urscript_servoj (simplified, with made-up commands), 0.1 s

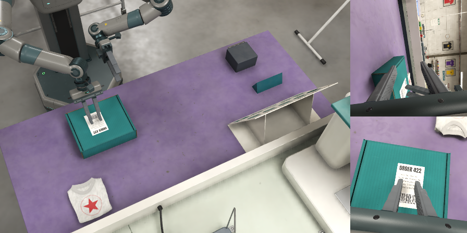R joints 100 17 -107 72 -98 66 58, 828 -93 92, 43 0 -90, 0 -100 0, 30. L joints 88 27 -110 128 -2 -100 17, 679 81 142, 98 -1 -18, 18 0 98, 61. Torso joints 597. Base. Camera 1878 -271 1669, -48 27 -84, 45 89 2
right: servoj([1.7516, 0.3019, -1.8636, 1.2572, -1.7102, 1.1438, 1.0210])
right: rq_move(196)
left: servoj([1.5296, 0.4668, -1.9150, 2.2335, -0.0306, -1.7417, 0.2996])
left: rq_move(134)
set_torso([0.597])
set_base([0.000, 0.000, 0.0000])

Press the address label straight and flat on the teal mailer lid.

right: servoj([1.7448, 0.3096, -1.8683, 1.2786, -1.7213, 1.1384, 1.0389])
left: servoj([1.5294, 0.4668, -1.9150, 2.2325, -0.0302, -1.7412, 0.2997])
set_base([0.000, 0.000, 0.0002])
